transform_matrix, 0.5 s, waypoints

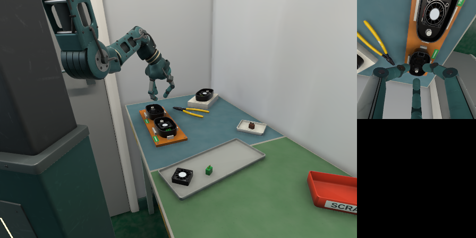R 457 -53 925, 24 14 -96, -29 96 6, 34, tips 0 -26 152, 22 12 152, -22 13 153. Base. Camera -333 -347 1210, 87 24 -43, 24 -97 -4
matrix: -0.927 -0.288 0.238 0.457 -0.262 0.955 0.137 -0.053 -0.267 0.065 -0.962 0.925; gripper: 0.034; thumb: 0.000 -0.026 0.152; index: 0.022 0.012 0.152; middle: -0.022 0.013 0.153
base: 0.000 0.000 0.000

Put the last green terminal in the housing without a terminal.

matrix: -0.794 0.449 0.410 0.400 0.488 0.873 -0.012 -0.106 -0.363 0.191 -0.912 0.924; thumb: 0.000 -0.025 0.152; index: 0.022 0.013 0.152
